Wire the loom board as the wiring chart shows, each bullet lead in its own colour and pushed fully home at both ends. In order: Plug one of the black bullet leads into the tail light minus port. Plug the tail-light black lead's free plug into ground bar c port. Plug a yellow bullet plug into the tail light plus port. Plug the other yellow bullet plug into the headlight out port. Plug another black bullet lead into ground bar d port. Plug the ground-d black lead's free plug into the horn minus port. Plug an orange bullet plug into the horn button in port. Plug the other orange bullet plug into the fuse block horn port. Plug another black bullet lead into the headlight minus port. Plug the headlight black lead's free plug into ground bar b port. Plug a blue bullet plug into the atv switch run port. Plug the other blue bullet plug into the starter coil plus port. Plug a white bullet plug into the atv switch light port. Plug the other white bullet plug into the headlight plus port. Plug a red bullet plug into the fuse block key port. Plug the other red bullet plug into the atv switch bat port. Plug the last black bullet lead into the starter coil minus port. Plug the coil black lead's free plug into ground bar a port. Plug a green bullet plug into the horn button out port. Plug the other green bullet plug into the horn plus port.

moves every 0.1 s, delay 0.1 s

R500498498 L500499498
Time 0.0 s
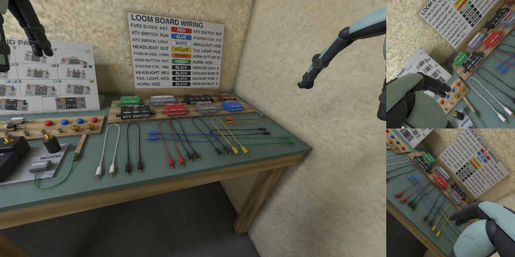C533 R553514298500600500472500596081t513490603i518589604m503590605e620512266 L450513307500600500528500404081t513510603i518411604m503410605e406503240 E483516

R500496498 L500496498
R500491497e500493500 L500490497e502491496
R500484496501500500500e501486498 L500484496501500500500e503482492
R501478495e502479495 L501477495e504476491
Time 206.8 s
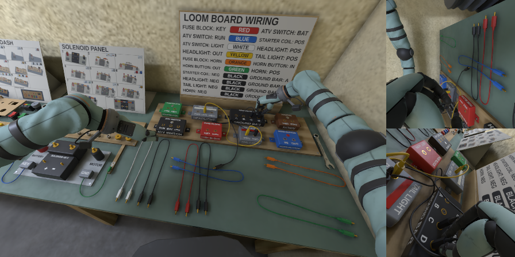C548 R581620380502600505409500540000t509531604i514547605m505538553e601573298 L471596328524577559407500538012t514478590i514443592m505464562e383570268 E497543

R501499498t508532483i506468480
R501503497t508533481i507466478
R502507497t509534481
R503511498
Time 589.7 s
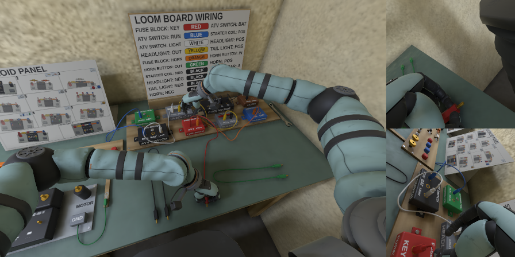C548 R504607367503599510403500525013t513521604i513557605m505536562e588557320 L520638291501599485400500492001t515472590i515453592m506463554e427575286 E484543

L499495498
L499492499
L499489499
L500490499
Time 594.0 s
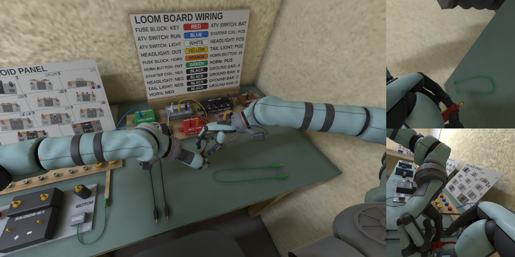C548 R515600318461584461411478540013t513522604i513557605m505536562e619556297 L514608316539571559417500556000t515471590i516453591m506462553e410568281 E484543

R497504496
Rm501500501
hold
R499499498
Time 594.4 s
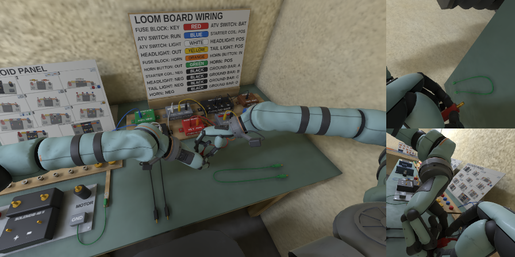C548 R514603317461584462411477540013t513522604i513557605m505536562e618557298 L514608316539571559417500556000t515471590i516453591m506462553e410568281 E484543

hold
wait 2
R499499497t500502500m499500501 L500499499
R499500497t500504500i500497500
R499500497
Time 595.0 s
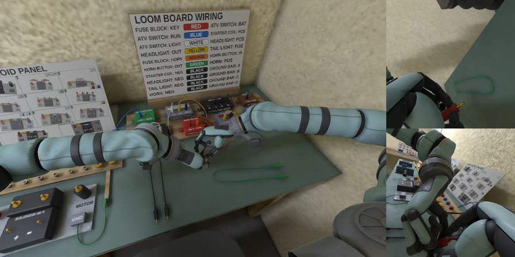C548 R514603316461584462411477540012t513522604i513557605m506536562e618557298 L514608316539571559417500556000t515471590i516453591m506462553e410568281 E484543

Rt500504500
Rt500503500i500497500
Rt500503500i500497500
Rt500503500i500497500
Rt500503500i500497500
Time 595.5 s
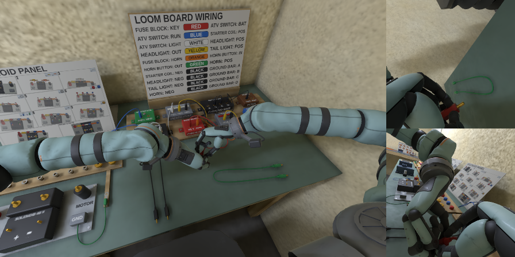C548 R514603316461584462411477540005t513527604i513553605m505536562e618557298 L514608316539571559417500556000t515471590i516453591m506462553e410568281 E484543

Rt500503500i500497500
Rt500504500i500496500
Rt500501500i500499500
Rt500507498i501493498m500500499
Rt501512496i502488496m500500497
Rt501513496i502487496
Rm500500497
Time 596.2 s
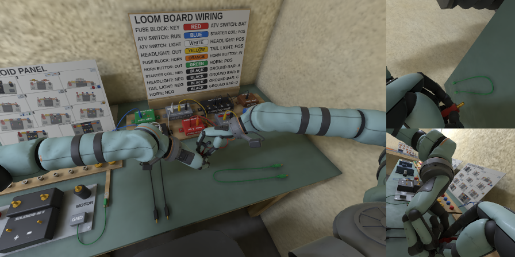C548 R514603316461584462411477540000t513530604i513550605m505536560e618557298 L514608316539571559417500556000t515471590i516453591m506462553e410568281 E484543

Rm500500497
Rt501513496
Rm500500497
hold
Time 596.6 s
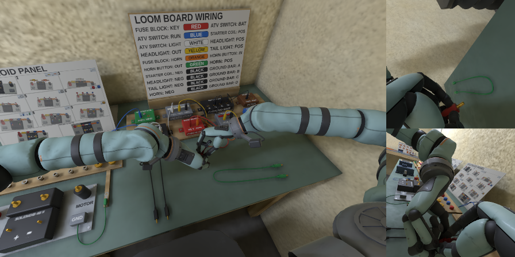C548 R514603316461584462411477540000t513530604i513549605m505537557e618557298 L514608316539571559417500556000t515471590i516453591m506462553e410568281 E484543

hold
Ri502487495m500500498
Lt502485492i503515490
Lt500494498i501506497
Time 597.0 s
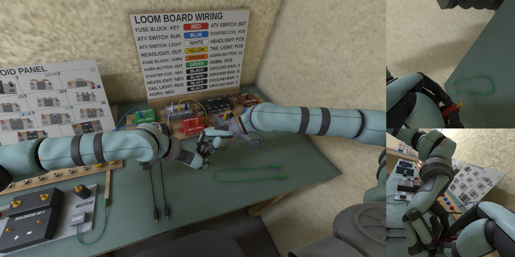C548 R514603316461584462411477540000t513530605i513549605m505537555e618557298 L514608316539571559417500556000t515471590i516453591m506462553e410568281 E484543

Rm500501499 Lt500501500i499500500
Lt500501500i500499500
Lt500502499i500499499
Lt500502499i500498499
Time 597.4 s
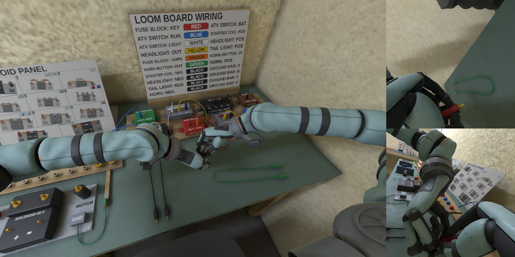C548 R514603316461584462411477540000t513530605i513549605m505538553e618557298 L514608316539571559417500556003t515473590i515451592m506462553e410568281 E484543

Lt499505501i499494499m500500501
Lt499508502i499491500m500501505
Lt500505501i499491500
R499498499 Lt500501500i499493500m500500505
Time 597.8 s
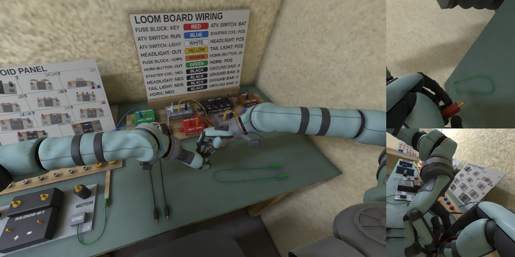C548 R514603316461584462411477540001t513530605i513549605m505538553e618557298 L514608316539571559417500556012t514478591i515445591m506463555e410568281 E484543

Li500498500m500500505
Li500501500m500500505
Li500503501
Li500502500
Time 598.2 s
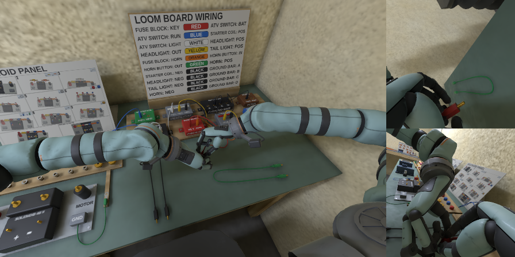C548 R514603316461584462411477540001t512530605i513549605m505538553e618557298 L514608316539571559417500556013t514478591i514441591m506464561e410568281 E484543

R499498499 L499498498
R497491502502500498500 L495498494
R495483506505501496500 L488497488
R486481510508501492500 L478493485
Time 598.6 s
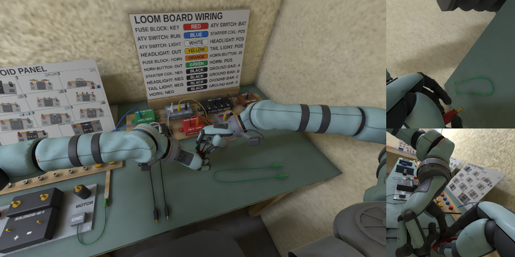C548 R513601317463585464411478539001t512530605i513549605m505538553e617556298 L512608314539571559417500556012t514478591i514443591m506463562e409568281 E484543

R475483513511501489500 L470488484
R465488518512502489500 L463484486
R460494521512503489500 L459481489
R458499522512503489500 L457478494
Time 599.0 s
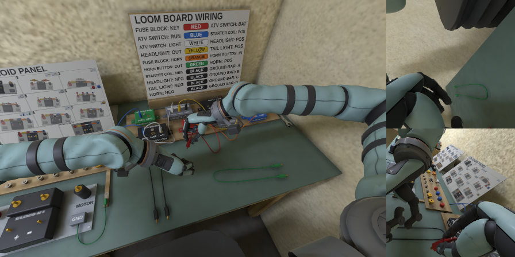C548 R502596325476595478409486539001t512530605i513549605m505538553e608550309 L499603309539571559417500555012t514478591i514443591m506463562e397564273 E484543

R457503522512502490500 L460477497
R458507522511502491500 L475485498
R460511523511502491500 L491494499
R462515525510502491500
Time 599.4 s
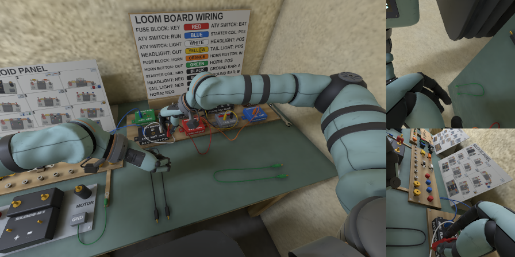C548 R485598336491599495408494540001t512530605i513549605m505538553e586550321 L485596307539571559417500556012t514478591i514443591m506463562e387558263 E484543

R464518526510502492500
R468521526509501493500
R473523526506501495500
R481523524503501498500
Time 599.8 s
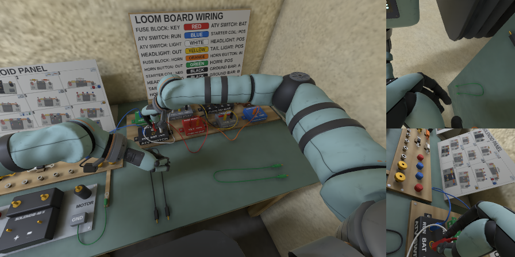C548 R470607348503600508409500541001t512530605i513549605m505538553e565553325 L485596307539571559417500556012t514478591i514443591m506463562e386557262 E484543

R490520519
R497512511
hold
hold
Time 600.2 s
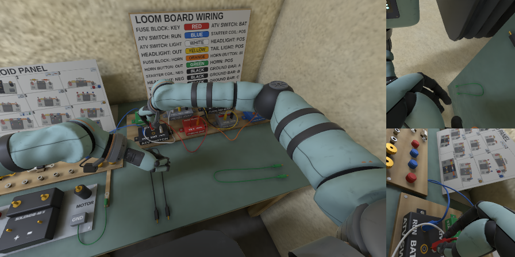C548 R465614356504599509409500542001t512530605i513549605m505538553e556558325 L485596307539571559417500556012t514478591i514443591m506463562e386557262 E484543

R501499499
hold
hold
R501499499
R502499499 L502499500
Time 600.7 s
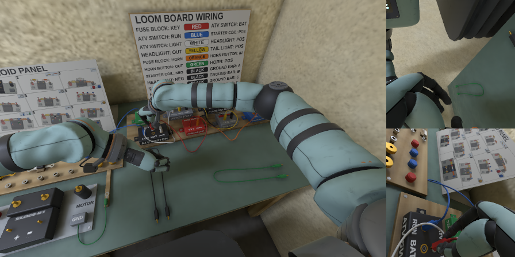C548 R465614356504599509409500542001t512530605i513549605m505538553e556559325 L485596307539571559417500556012t514478591i514443591m506463562e386557262 E484543

hold
hold
hold
R500504497
R499508496
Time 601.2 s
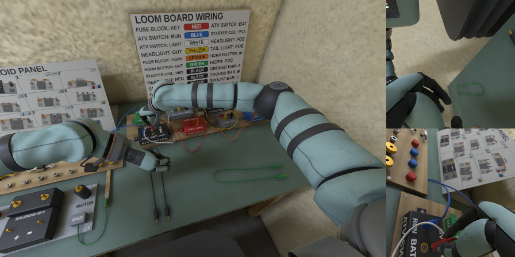C548 R466614356504599509409500542001t512530605i513549605m505538553e556559325 L485596308539571559417500556012t514478591i514443591m506463562e386558262 E484543

R499506497
R500504498
R501503499
R501503499
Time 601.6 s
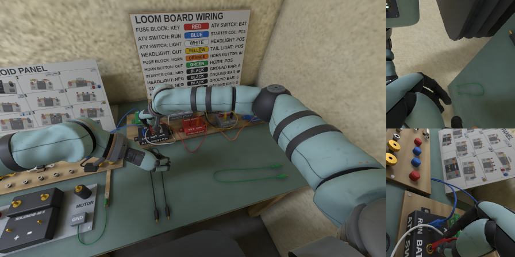C548 R465617355504599509409500542001t512530605i513549605m505538553e555561325 L485596308539571559417500556012t514478591i514443591m506463562e386558262 E484543

R501504499
R501505499
hold
hold
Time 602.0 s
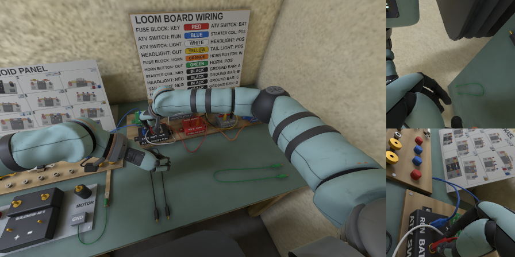C548 R465619355504599510409500542000t512530605i513549605m505538553e555562325 L485596308539571559417500556012t514478591i514443591m506463562e386558263 E484543

R502502501t502516494i503486494
R503502502t502518493i503483493
R502503501t502519493
R502504500m500500499
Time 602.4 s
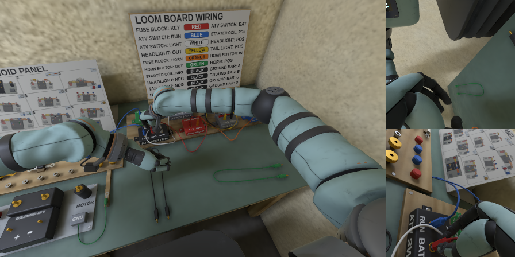C548 R465619356504599509409500542000t512531604i514549605m505538553e555562325 L485596308539571559417500556012t514478591i514443591m506463562e386558263 E484543

hold
hold
hold
R501505500t504521491i504479491
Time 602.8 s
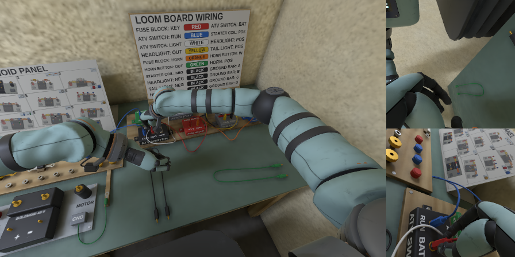C548 R465619356504599510409500542000t511531604i513549605m505538552e555562325 L485596308539571559417500556012t514478591i514443591m506463562e386558263 E484543

R502508500t505530485i506472485m500500501
R502511500t505531484i506471484
R502512500i506471483
R502509500
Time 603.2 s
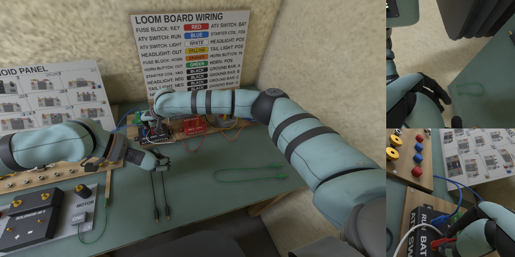C548 R465621356504599510409499541000t511531604i513548605m505538553e555563325 L485596308539571559417500556012t514478591i514443591m506463562e386558263 E484543

R502508500
R501503500
R501497500
R501496500
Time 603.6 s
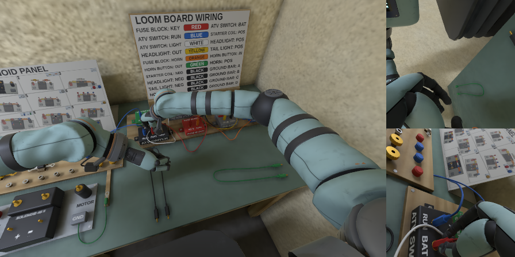C548 R465621356504599510409499542000t510531604i514548605m505538553e555563325 L485596308539571559417500556012t514478591i514443591m506463562e386558263 E484543

hold
R501497499
hold
hold
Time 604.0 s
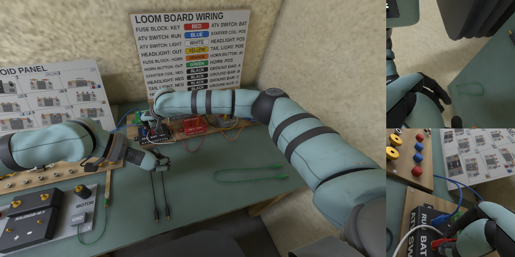C548 R466620355504599509409500542000t511531604i514548605m505538553e556563324 L485596308539571559417500556012t514478591i514443591m506463562e387558262 E484543

hold
Rt505528486i505474486
Rt503515494i502487494m500499503
R501497499t502498499i499503499m500499508
Rt502492500i499509500m500499505
Rt502491500i499509501m500500503
Rt501491500i499509501m500500502
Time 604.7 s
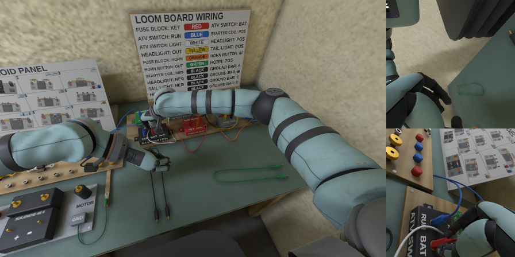C548 R466620356504599509409500542003t512528604i513551604m505536559e556563324 L485596308539571559417500556012t514478591i514443591m506463562e387558262 E484543

Rt500496500i499504501
Rt500499500i500502500m500500502
Rt500501500i500501500m500500502
Rm500500503
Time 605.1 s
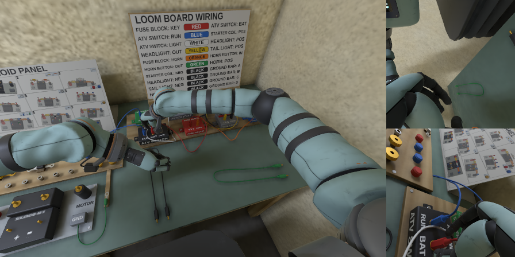C548 R466620356504599509409500542013t513521604i513558605m505536561e555562324 L485596308539571559417500556012t514478591i514443591m506463562e386558262 E484543

Rm500501503
Ri499500500
R500496499i500499500
R500490499
R501484499
R501479499i500499500m500500499e500486502
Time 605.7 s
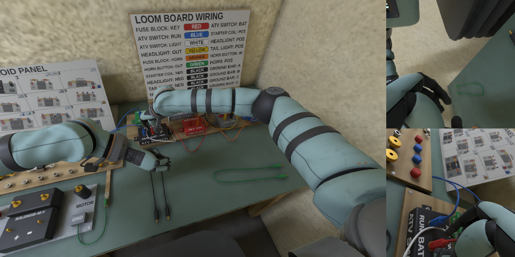C548 R465618356504599509409500542013t513522604i513558605m505537563e555561324 L485596308539571559417500556012t514478591i514443591m506463562e386558262 E484543

R501476499
R501474499
R501478499
hold
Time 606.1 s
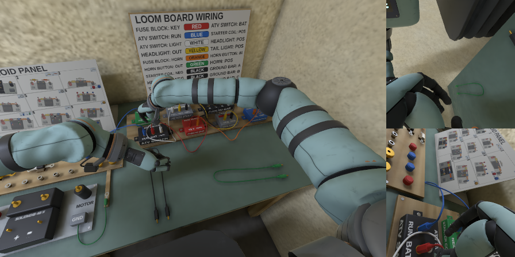C548 R465609356504599510409500542013t513522604i513557605m505537562e556555325 L485596308539571559417500556012t514478591i514443591m506463562e386558262 E484543

hold
hold
Lt500501501i500499502
Lt500506507i498493509
Lt500517513i498481513
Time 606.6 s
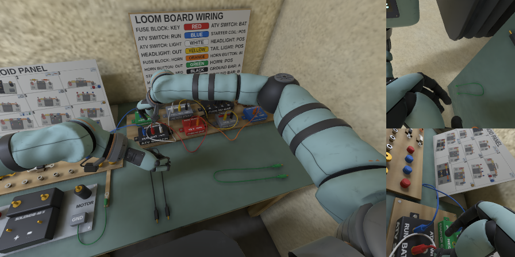C548 R466606356504599509409500542013t513522604i513557605m505537562e557554325 L485596308539571559417500556012t514478591i514443592m506463562e386558262 E484543

Lt500526513i499474511
Lt500527506i500478504
Lt498518500i501486499
hold
